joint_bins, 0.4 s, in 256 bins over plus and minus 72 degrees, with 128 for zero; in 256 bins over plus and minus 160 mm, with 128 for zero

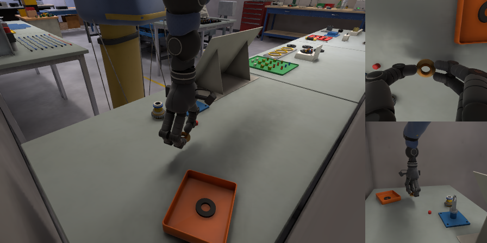R joints 92 5 115 96 64 0 -95, 598 -709 61, 0 0 -100, -10 -99 0, 35, tips 0 -31 159, 15 26 160, -15 27 161. Torso joints 848. Base. Camera 772 -1141 425, -31 77 -55, 93 38 0

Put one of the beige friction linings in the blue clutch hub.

139 119 122 145 132 133 114 34 128 128 128 128 128 128 128 128 128 124 128 128 128
